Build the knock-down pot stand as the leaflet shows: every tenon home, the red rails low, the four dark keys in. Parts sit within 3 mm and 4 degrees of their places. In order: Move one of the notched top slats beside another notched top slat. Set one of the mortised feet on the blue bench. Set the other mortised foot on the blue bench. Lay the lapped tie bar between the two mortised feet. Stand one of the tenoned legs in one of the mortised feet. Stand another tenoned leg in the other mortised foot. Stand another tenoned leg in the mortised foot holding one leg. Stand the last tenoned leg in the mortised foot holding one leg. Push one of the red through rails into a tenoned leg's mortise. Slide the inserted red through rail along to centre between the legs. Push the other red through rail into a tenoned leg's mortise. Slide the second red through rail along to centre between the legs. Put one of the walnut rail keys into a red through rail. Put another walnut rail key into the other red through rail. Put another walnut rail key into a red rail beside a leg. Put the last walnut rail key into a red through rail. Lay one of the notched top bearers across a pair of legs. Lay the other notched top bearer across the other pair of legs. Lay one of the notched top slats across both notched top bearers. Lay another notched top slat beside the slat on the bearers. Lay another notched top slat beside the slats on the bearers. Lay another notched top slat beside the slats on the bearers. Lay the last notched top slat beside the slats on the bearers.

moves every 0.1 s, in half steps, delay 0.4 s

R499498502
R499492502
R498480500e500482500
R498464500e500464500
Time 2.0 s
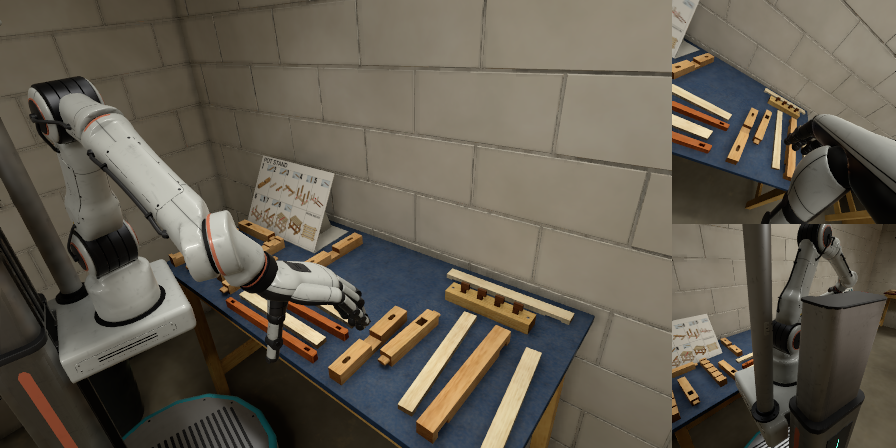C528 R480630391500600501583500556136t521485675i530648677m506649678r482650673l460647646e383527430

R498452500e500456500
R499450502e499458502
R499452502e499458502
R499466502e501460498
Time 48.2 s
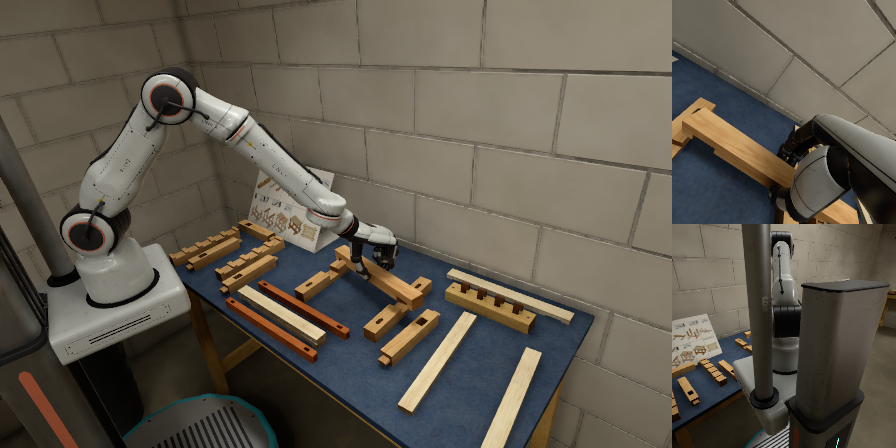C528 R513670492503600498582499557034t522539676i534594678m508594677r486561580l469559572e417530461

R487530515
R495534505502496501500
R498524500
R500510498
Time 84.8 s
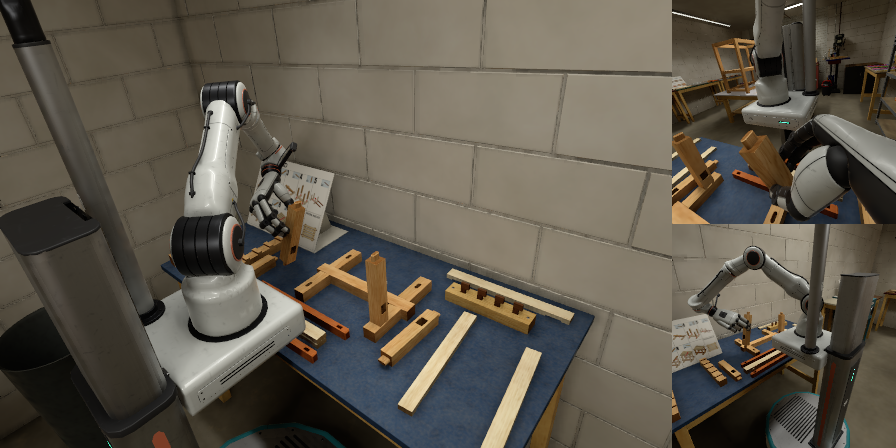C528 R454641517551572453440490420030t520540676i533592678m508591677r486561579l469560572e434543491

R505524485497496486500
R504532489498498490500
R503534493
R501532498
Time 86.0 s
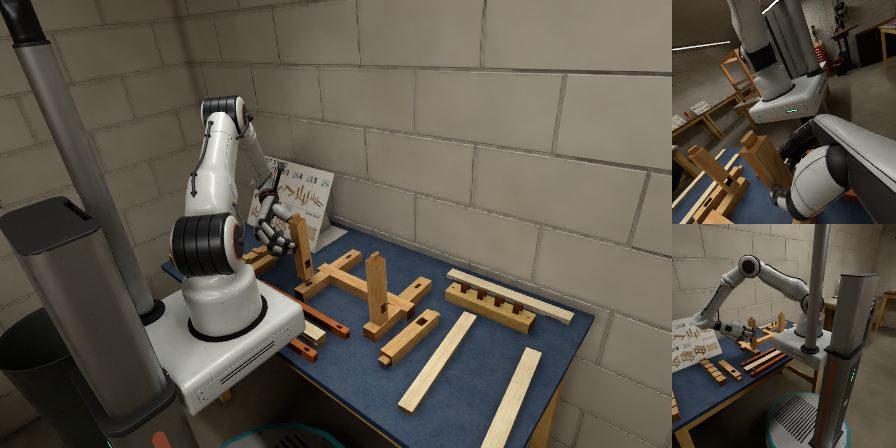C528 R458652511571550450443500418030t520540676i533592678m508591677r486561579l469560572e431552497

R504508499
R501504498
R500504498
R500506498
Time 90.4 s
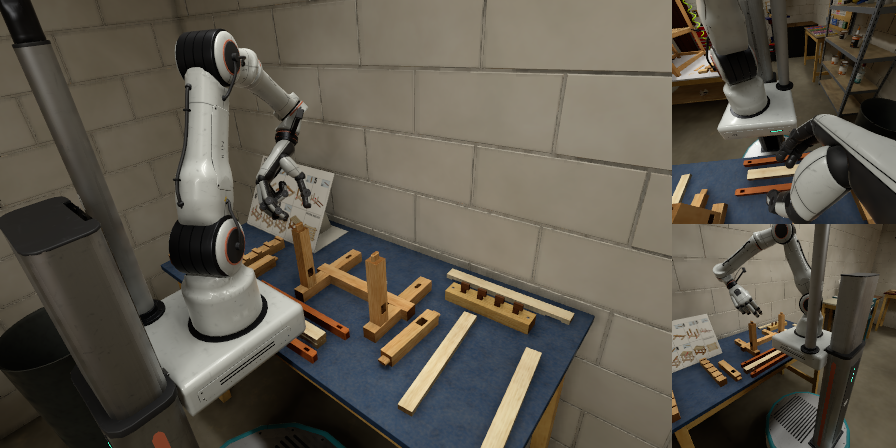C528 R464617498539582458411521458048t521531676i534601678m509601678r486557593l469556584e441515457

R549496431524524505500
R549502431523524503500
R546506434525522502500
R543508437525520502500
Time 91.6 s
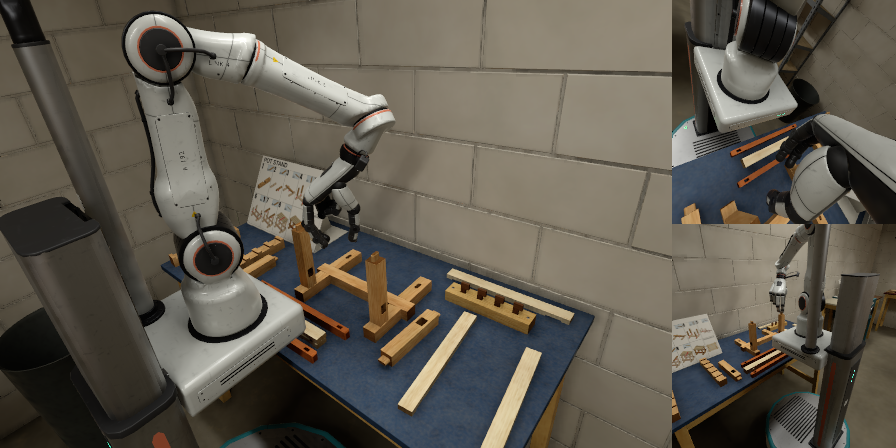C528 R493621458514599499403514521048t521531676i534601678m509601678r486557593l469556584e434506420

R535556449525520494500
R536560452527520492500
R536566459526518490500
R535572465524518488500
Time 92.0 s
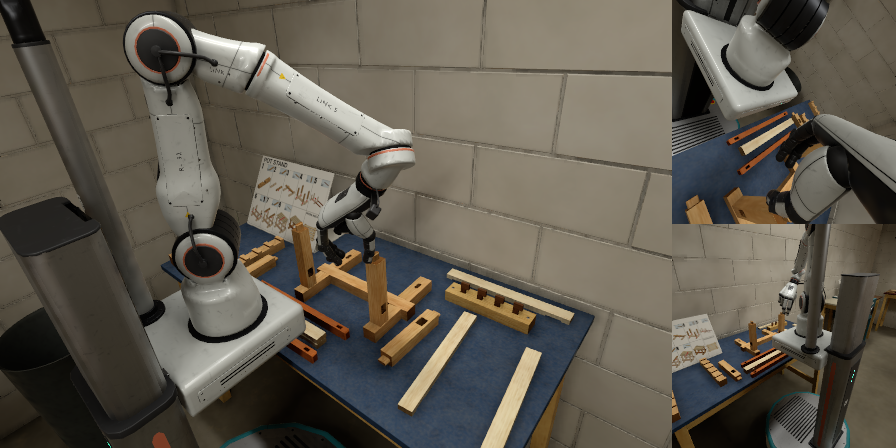C528 R501629448516597518408509538048t521531676i534601678m509601678r486557593l469556584e437506420

R535580473523520486500
R535582484525520486500
R536580494523518484500
R535582502519518485500
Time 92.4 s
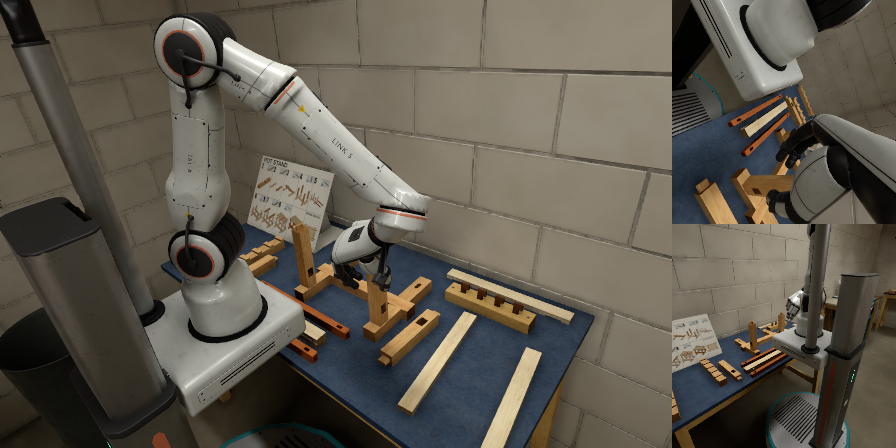C528 R510642439525590535415503552048t521531676i534601678m509601678r486557593l469556584e450508416

R529578512515518486500
R524570515511516487500
R516566515508510490500
R509560512505506495500
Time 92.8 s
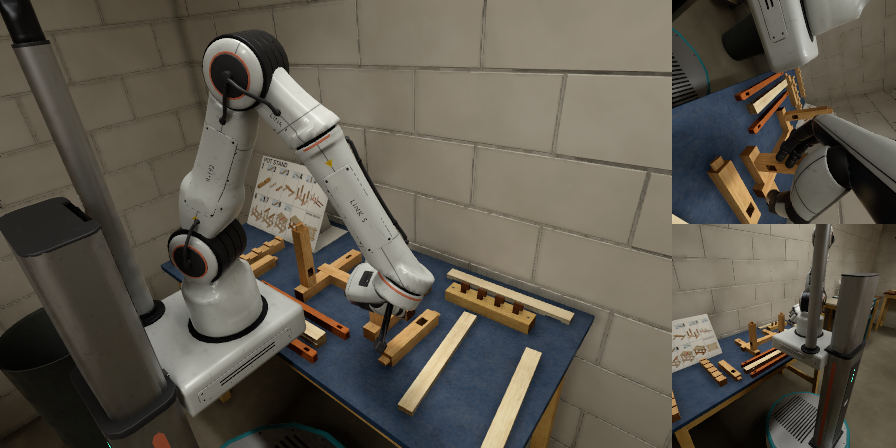C528 R519659436540579547423500564048t521531676i534601678m509601678r486557593l469556584e469515406

R504548507501504498500
R499538504
R499524502
hold
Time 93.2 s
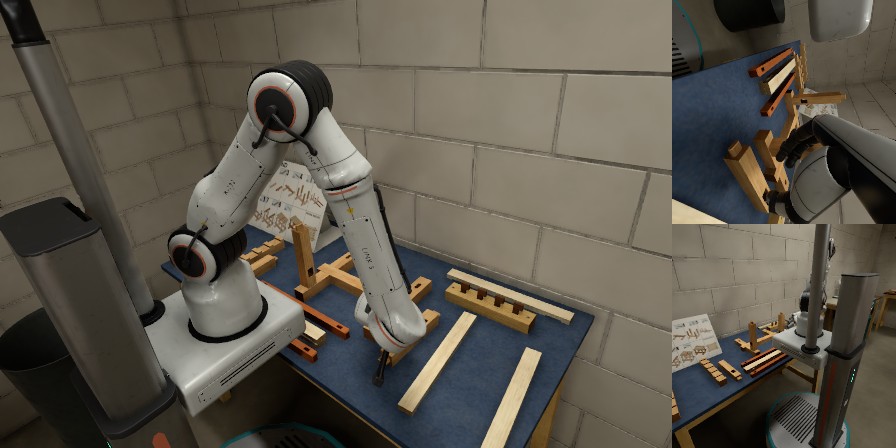C528 R524674439550571550430500571048t521531676i534601678m509601678r486557593l469556584e485526398

hold
hold
hold
hold
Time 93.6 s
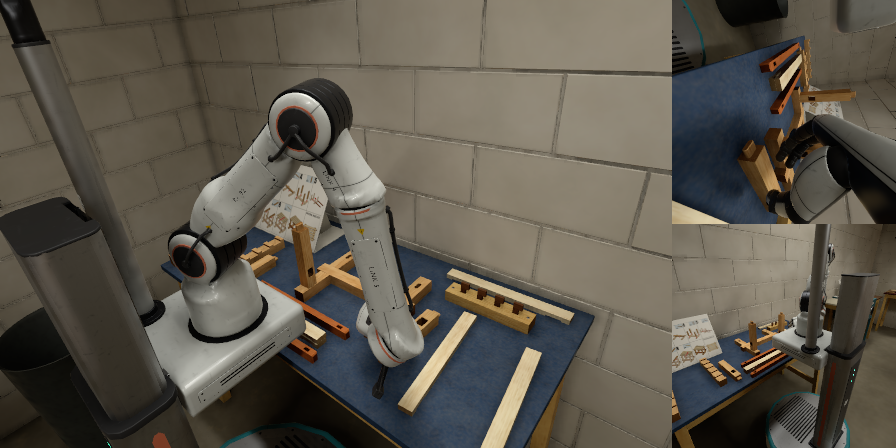C528 R525681439551570549431500572048t521531676i534601678m509601678r486557593l469556584e491533396

R497500503
hold
R499500502
hold
hold
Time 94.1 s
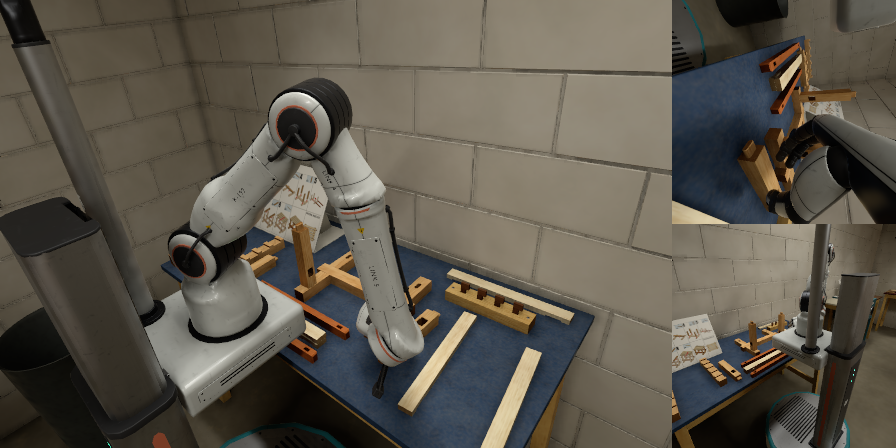C528 R525681439551571549431500572048t521531676i534601678m509601678r486557593l469556584e491533396

R502516500
R504530499
R502536501
R500530500
R498524500
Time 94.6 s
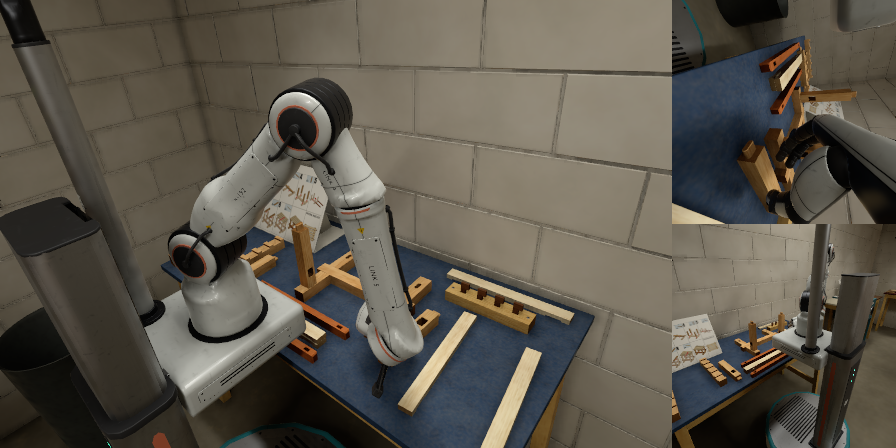C528 R524682440551571549431500572048t521531676i534601678m509601678r486557593l469556584e491533396

R500518500
R500510500
hold
hold
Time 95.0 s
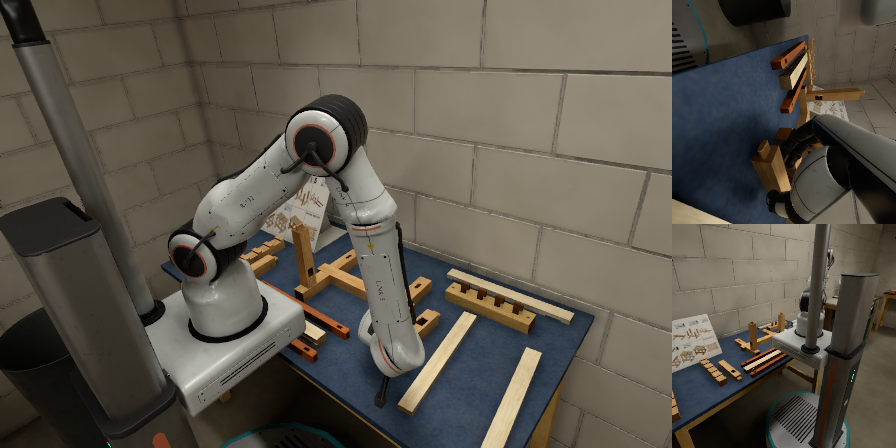C528 R525689439551571549431500572048t521531676i534601678m509601678r486557593l469556584e496539395

hold
Rt500505500i500496500m500495500
Rt500511500i500490500m500489500
Rt500511500i500489500m500488500
Rt500510500i500490500m500502500
Rt501507498i499499499m500497498r500500499l501500499
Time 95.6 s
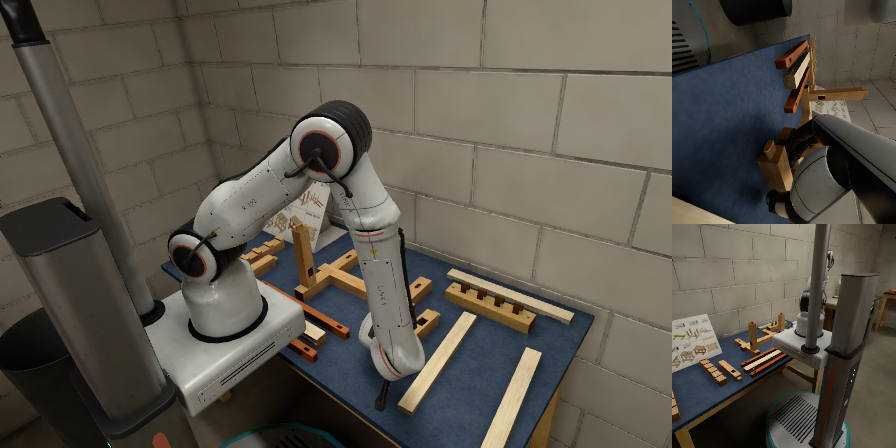C528 R525691439551571549431500572048t521531676i534601678m509601678r486557593l469556584e498541394

Rt502521493i498494497m499490495r500501496l501500497
Rt504533488i497486495m499483494r500500496l501501496
Ri498484495m499484494r500500496l501501496
R498498500t503533488i498481494m500482493r499500496l501501496
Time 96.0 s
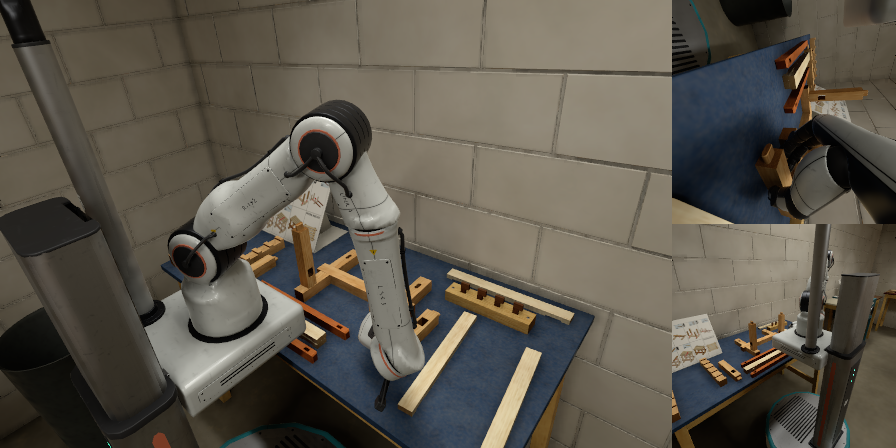C528 R525691439551571549431500572033t521539677i534592678m509593679r486557593l469556584e498541394

Rr499500496
Rr500501496l500501497
Rr500501496l500501497
hold
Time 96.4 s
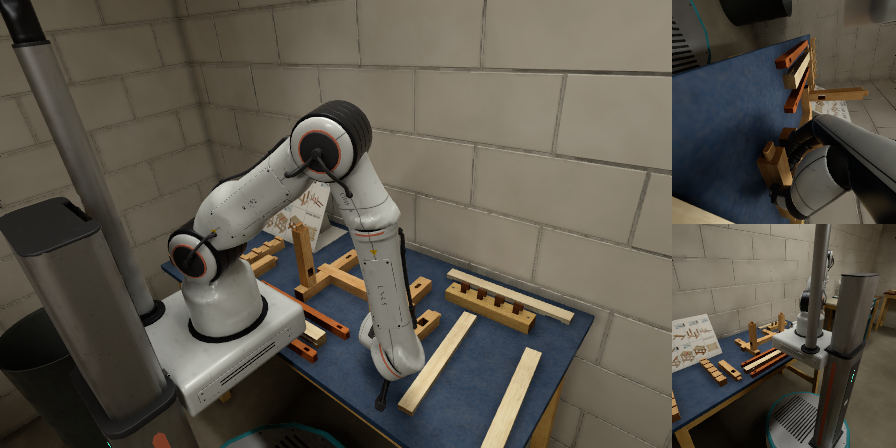C528 R525691439551571549431500572030t522542676i533593678m508593677r486557589l470557580e498541394

R498486500r500501497l500501497
R498462500
R503436495499500504500r499502498l500501498
R507418488500502510500
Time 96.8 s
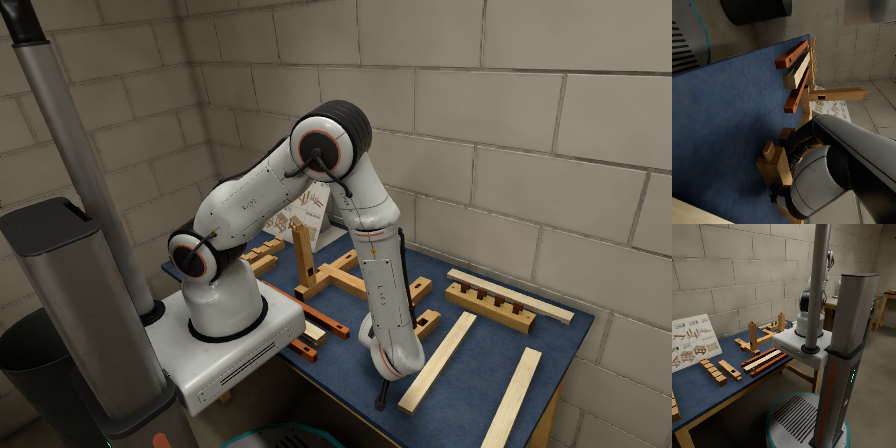C528 R525691439551571549431500572030t522542676i534593678m509593677r486558584l470558576e498541394

R512408481500506516500
R515404478499508521500r500502499
R516402482499510523500
R515402486497512523500
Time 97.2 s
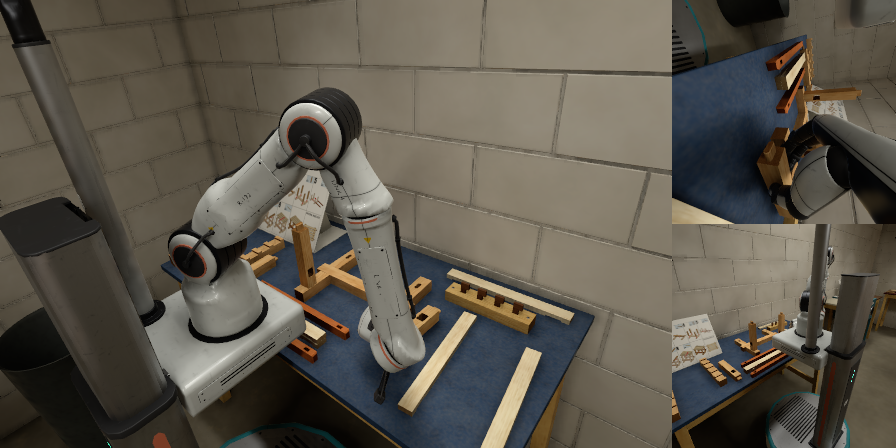C528 R525684439550572548431499572030t522542676i534593677m510593677r486559581l469559573e493535396

R513402495497514523500
R512402505498514525500
R508406519496516526500
R507408529496518526500
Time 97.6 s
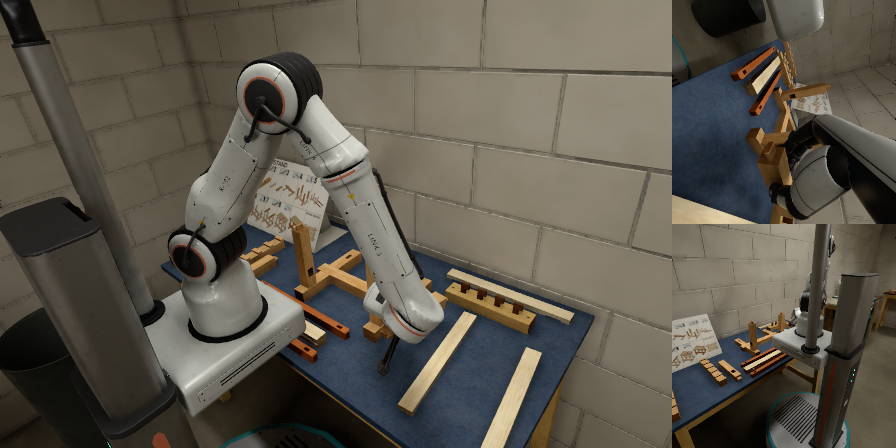C528 R528664434542579544436491577030t522542676i534593677m510593677r486561580l469560573e480522400

R503414540496520528500
R499422549496520528500
R496430561498520527500
R491440566498520527500
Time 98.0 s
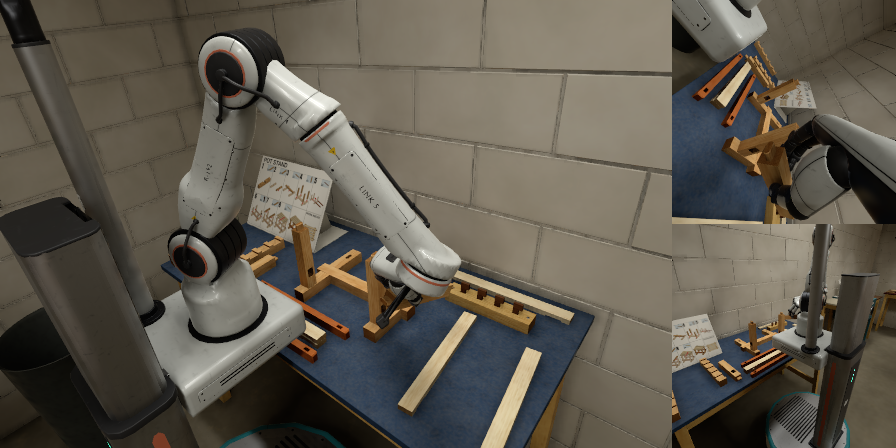C528 R530643435530588537448483584030t522542676i534593677m510593677r486561580l469560573e466514407

R488450571498522527500
R487458575498522527500
R483466578500520527500
R481476576500520527500
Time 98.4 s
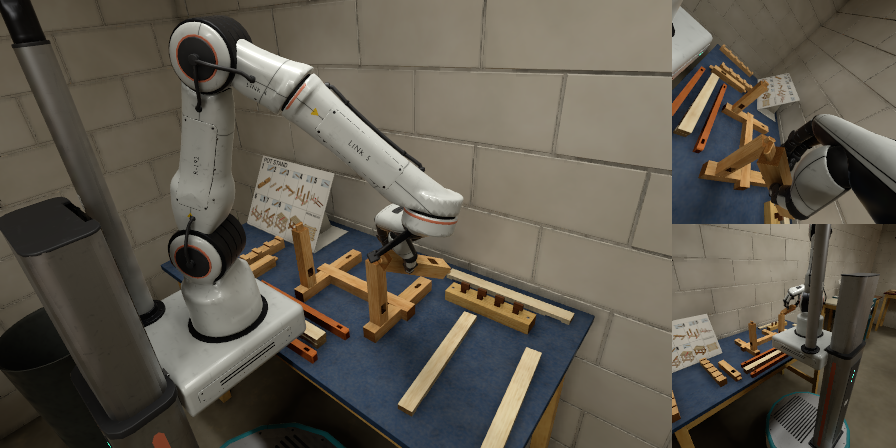C528 R529627445516595529466478591030t522542676i534593677m510593677r486561580l469560573e455509414

R479484577500522527500
R477488577498522527500
R476494580498522527500
R476498580500522527500
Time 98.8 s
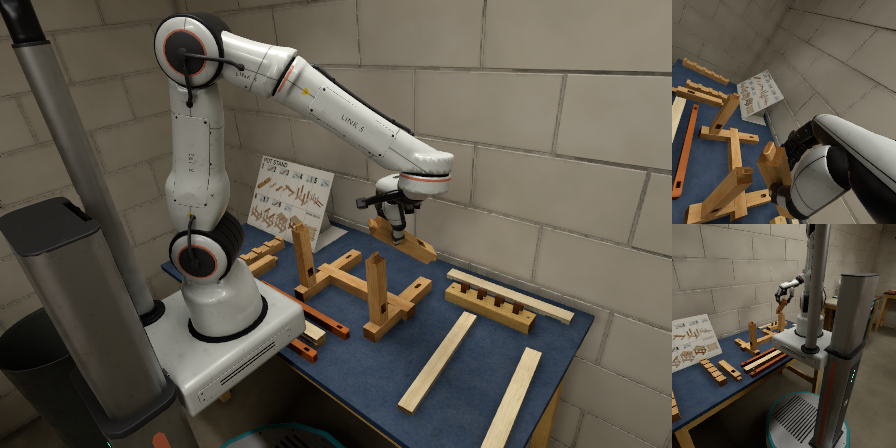C528 R525618461499597524486476596030t522542676i534593677m510593677r486561580l469560573e449507418

R474504580500522527500t502532489
R474506580500522527500
R474512582500522527500
R473516585502524526500
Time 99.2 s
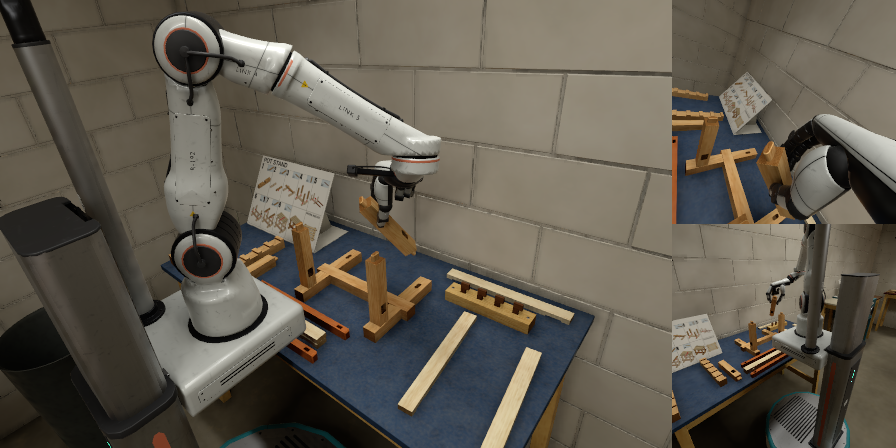C528 R519615477482596522506479598030t522542676i534593677m510593677r486561580l469560573e447507421

R473520585502526524500
R471526585502526524500
R471530585502526524500
R471534587501526522500
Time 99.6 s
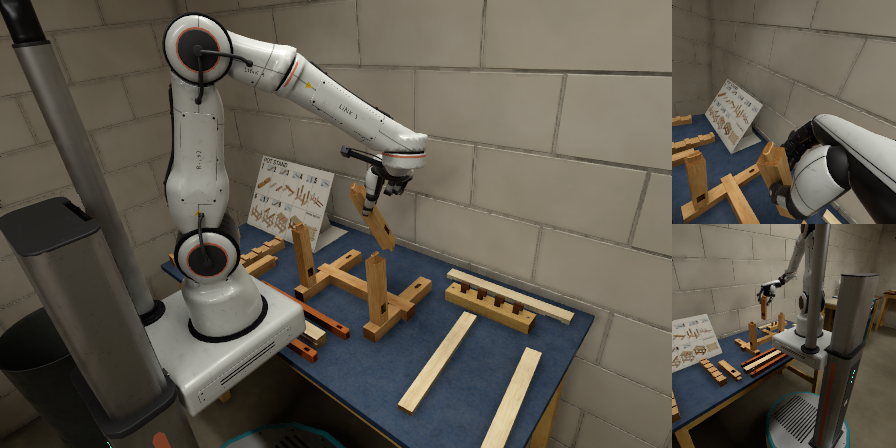C528 R513617495466591524526484595030t522542676i534593677m510593677r486561580l469560573e449508424

R473538585503526520500
R475542578504526518500
R477544569506524515500
R479544560507522513500
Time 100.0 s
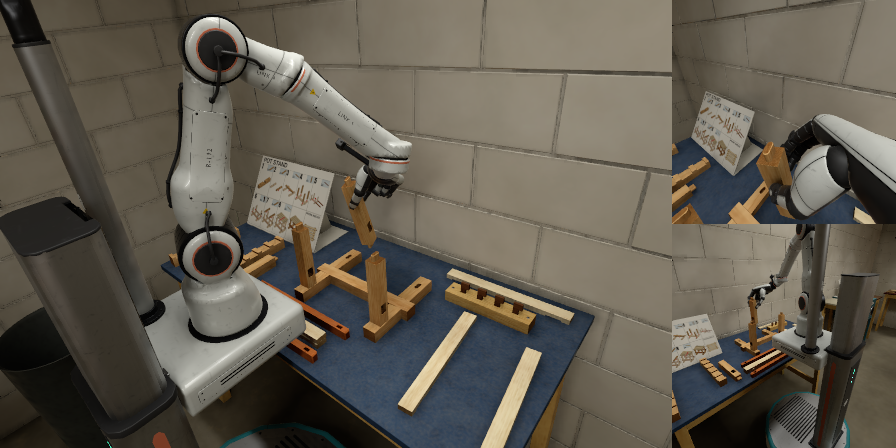C528 R506622515453583531545492589030t522542676i534593677m510593677r486561580l469560573e453509429

R482546547506518509500
R489546533503514505500
R494546518503510503500
R497542505
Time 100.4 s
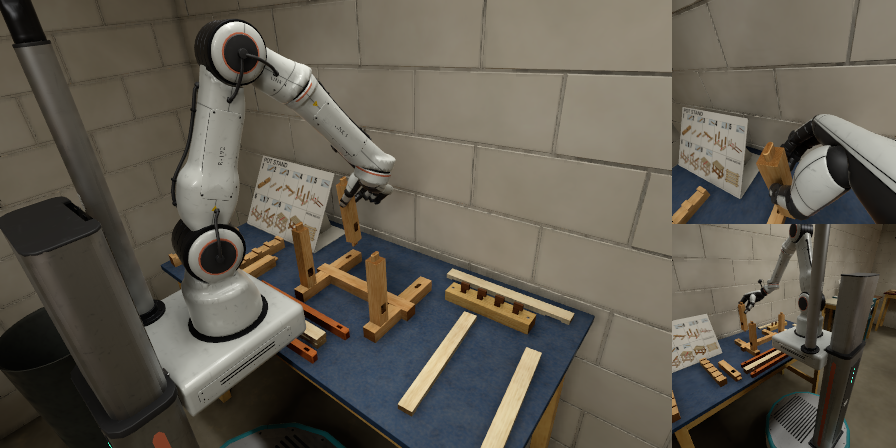C528 R500630533448575540560499580030t521542676i534593677m510593677r486561580l469560573e458512437

R500532498
hold
hold
R500498498
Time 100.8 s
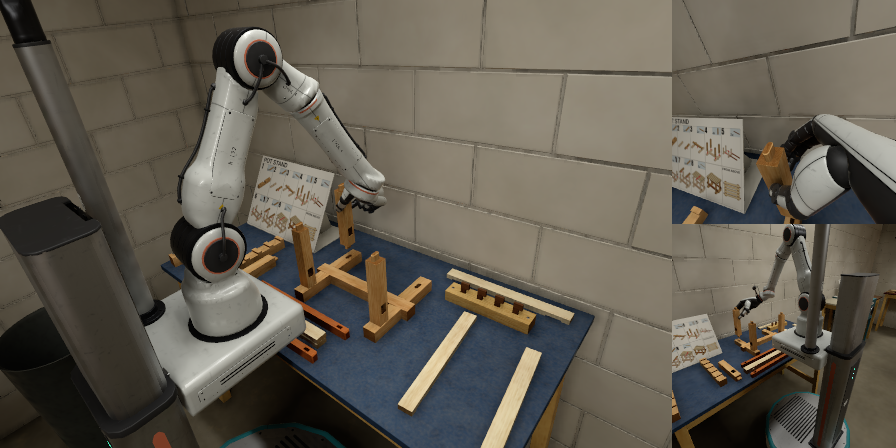C528 R497640541447571547568501574030t521542676i534592677m510593677r486561580l469560573e463515444

hold
R499500496
R497504497498500500500
R497508497496502501500
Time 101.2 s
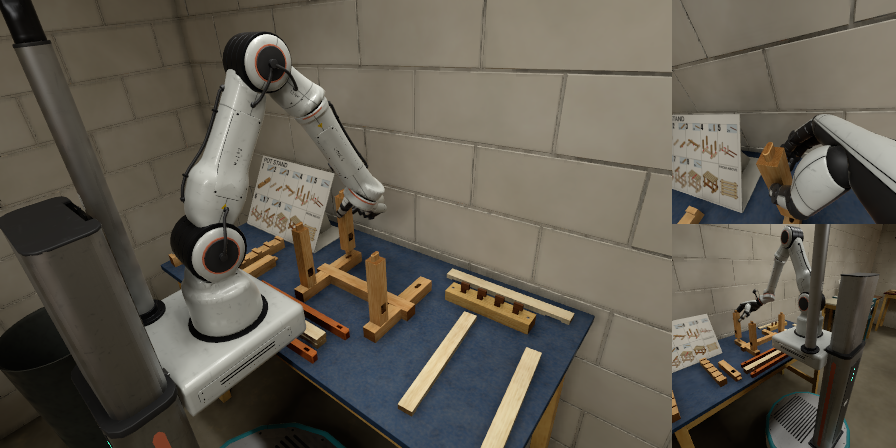C528 R497644542448571548568501573030t521542676i534592677m510593677r486561580l469560573e465517447

R497508497
R497506497
R499504496
R499506496
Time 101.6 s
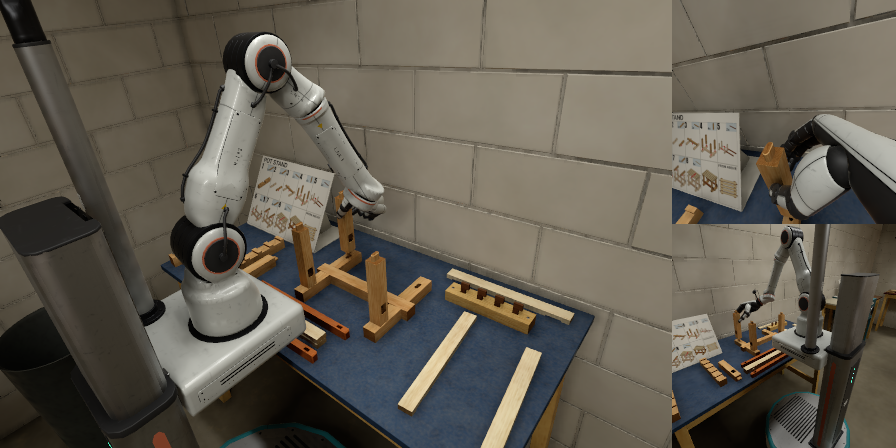C528 R497645541448571547568502573030t521542676i534592677m510593677r486561580l469560573e466517447

R500508498
R500510498
R500508498
R500508498
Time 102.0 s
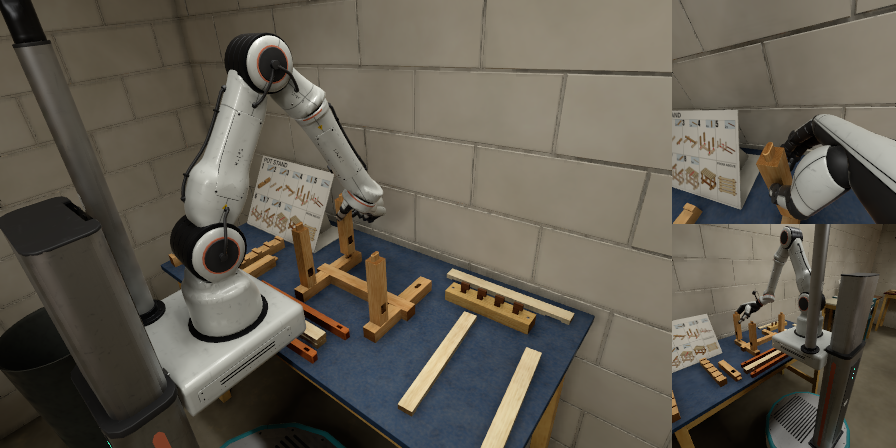C528 R497647541448571547569502573030t521542676i534592677m510593677r486561580l469560573e466518448

R500508498
R500510498
R500510498
R500508498
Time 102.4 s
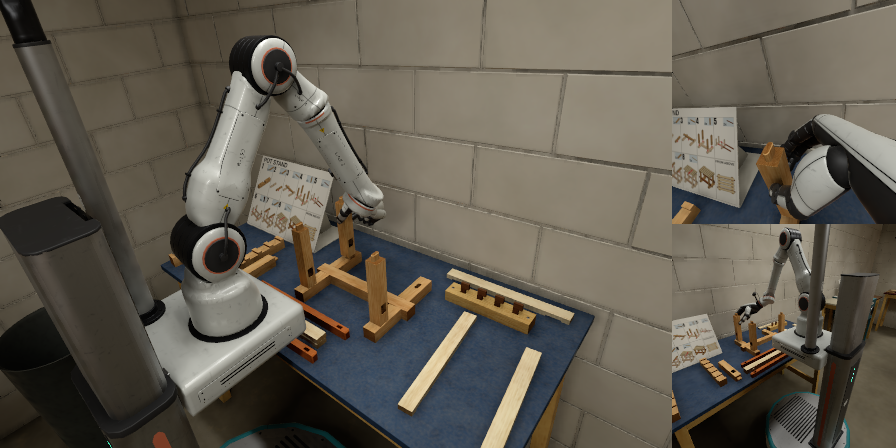C528 R497650541448571547569502573030t521542676i534592677m510593677r486561580l469560573e468519449

hold
hold
hold
R500498498
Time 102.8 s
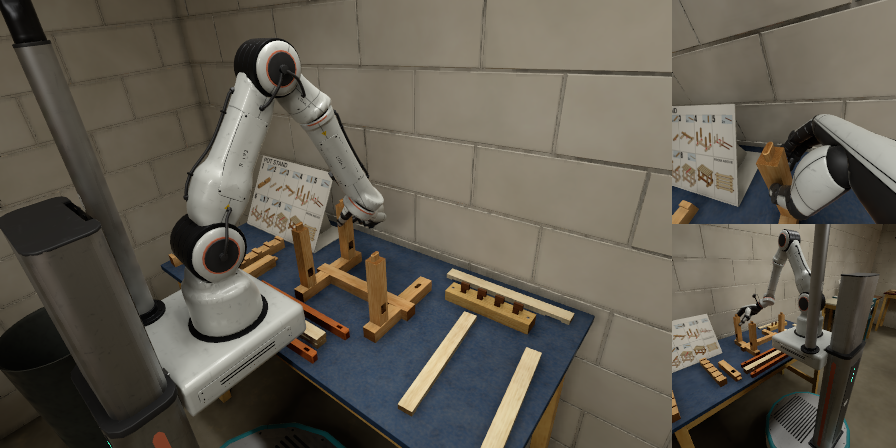C528 R497652541448571547569502573030t522542676i534593677m510593677r486561580l469560573e469520450

hold
hold
hold
R500498498
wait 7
Rt502527491i498486496m499485495
Rt501510498i499495499m499494499
Rt500499500i500501500m500501500
Rt500499500i500501500r501500500l499500500
Rt500499500i500502500m500502500
Rt500499500i500502500m500502500
Rt500495500i500505500m500505500r499499501l501499501
Rt500492500i500506500m500506500r499499502l501500502
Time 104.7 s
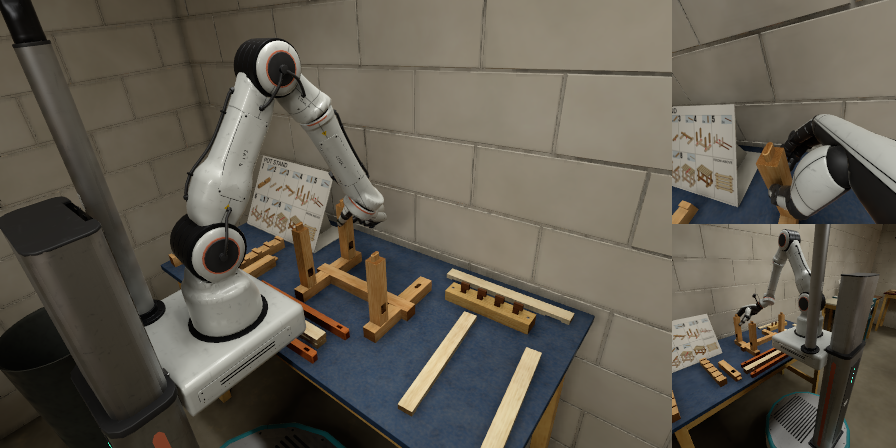C528 R497652541448571547569502573032t522540676i534593678m509594678r486561580l469560573e469520450

Rt500494500i500504500m500504500r499497509l501498504
Rr500498506l502497508
Rl501498505
Rr500500503
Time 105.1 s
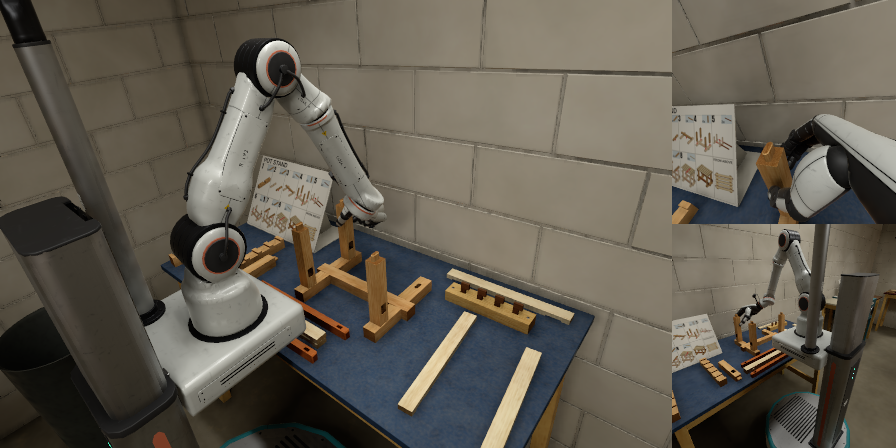C528 R497652541448571547569502573041t522536676i534598678m509598678r486560580l468559573e469520450

Rl500500502
Rr500500503
Rr500500503l500500502
Rr500500503l501500502
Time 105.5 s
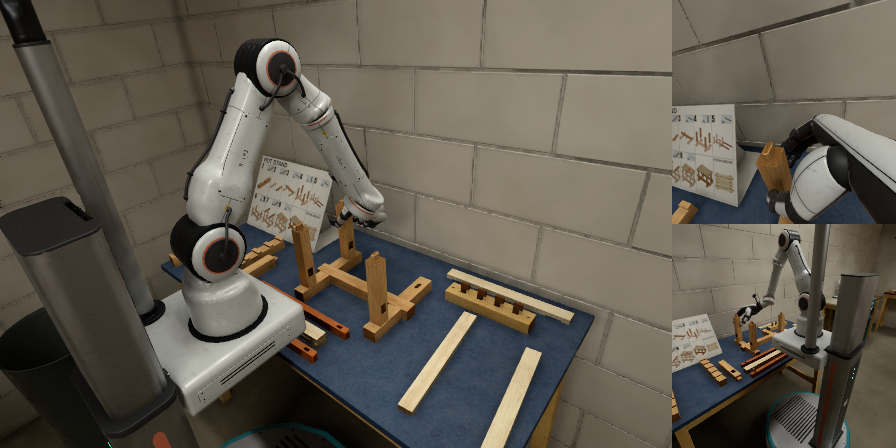C528 R497652541448571547569502573048t521532676i534601678m509601678r486558587l469556580e469520450

Rl501500502
R499498496r500499502
Rl500499501
R499498496
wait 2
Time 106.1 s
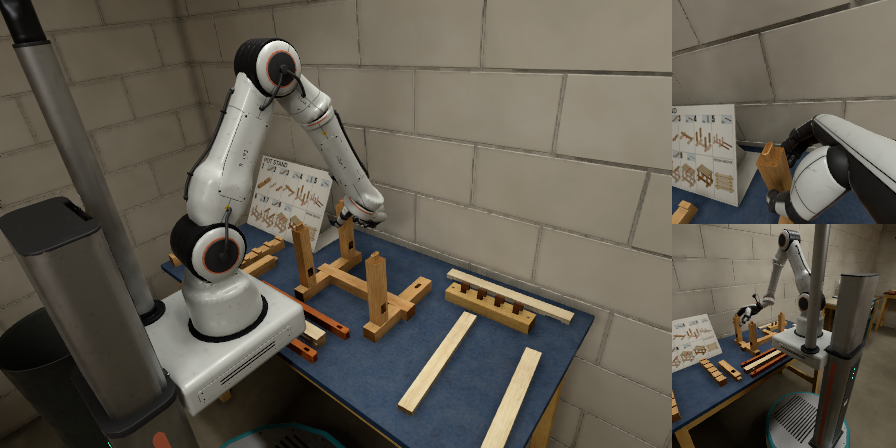C528 R497652541448571547569502573048t521532676i534601678m509601678r486558593l470556583e469520450

R511482485
R524462472500498500500
R531444458501492496500
R527434450502484491500
R519432450503474487500
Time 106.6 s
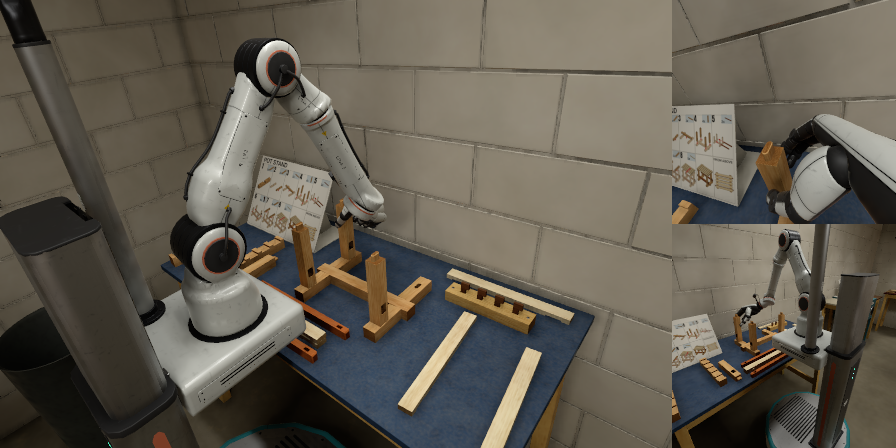C528 R497652541448571547569502573048t521532676i534601678m509601678r486557594l469555584e469520450

R506440457503468485500
R498450466501466485500
R493458471501466487500
R486466477501464487500
